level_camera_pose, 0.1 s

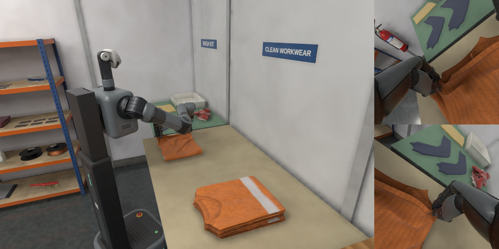R -38 727 1640, 4 98 -21, -19 21 96, 0, tips 14 38 123, 24 48 124, 6 50 126, -13 48 121. L -242 727 1573, 3 99 -14, 29 -14 -95, 0, tips 15 -37 124, 24 -53 125, 6 -52 126, -13 -48 121. Base. Camera 791, -2 38 92, 100 6 0
R490682660504598479481521596000t500500500i500500500m500500500r500500500 L439682643503599486529486405000t500500500i500500500m500500500r500500500 B500500500

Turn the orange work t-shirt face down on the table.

R491678660t509538480i498478488m500486492 L439678643t507458477i498522489m500515491r499499500
